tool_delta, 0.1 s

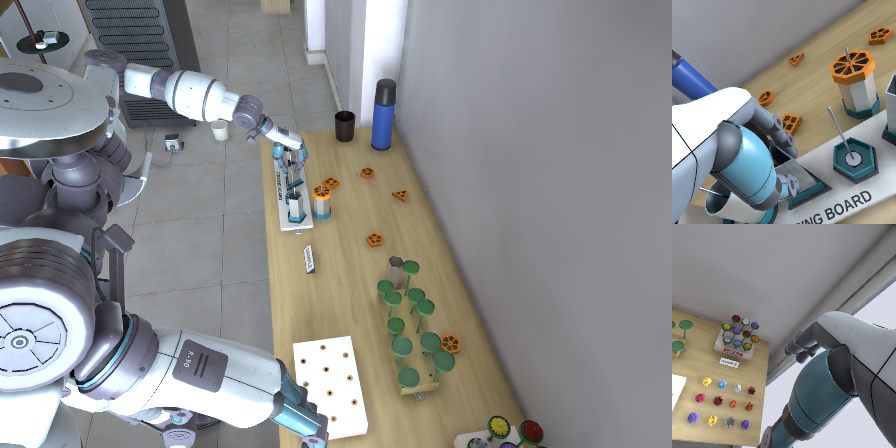R -93 485 176, 0 100 0, 99 0 -12, 119, tips 21 -14 152, 30 130 154, 6 130 155. L -151 997 1230, 4 100 -2, -99 3 -15, 18, tips 21 -36 152, 36 -74 155, 8 -75 154. Base. Camera 1931, 0 72 69, 100 0 0

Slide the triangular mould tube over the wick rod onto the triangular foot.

R500500500t500500500i500500500 L499500501500500500501t500500500i500500500m500500500 B500500500
